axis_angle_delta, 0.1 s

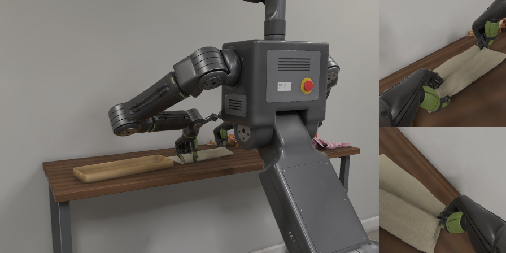R 529 -134 22, 0 0 -100, 98 21 0, 0, tips 13 42 125, 20 51 126, 4 46 125, -13 47 122, -27 49 109. L 439 62 18, 7 -24 -97, -100 -2 -7, 20, tips 17 -32 124, 21 -72 125, 4 -63 126, -13 -63 121, -28 -65 109. Base. Camera -835 729 376, 88 -45 -16, -46 -89 0

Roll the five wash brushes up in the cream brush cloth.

right position: 0.1 0.0 -0.1; rotation: 0.07 -0.77 -0.64 0.1; thumb: 0.4 2.3 -1.0; index: 0.0 -1.4 -0.5; middle: 0.1 -0.5 -0.3; ring: 0.0 0.1 0.0; little: 0.0 0.0 0.0
left position: 0.0 0.0 -0.2; rotation: -0.39 0.82 -0.41 0.1; gripper: 0.6; thumb: -0.2 -0.9 -0.3; index: 0.0 0.3 0.0; middle: 0.1 0.6 -0.1; ring: 0.0 0.0 0.0; little: 0.0 0.0 0.0
base: 0.0 0.0 0.0
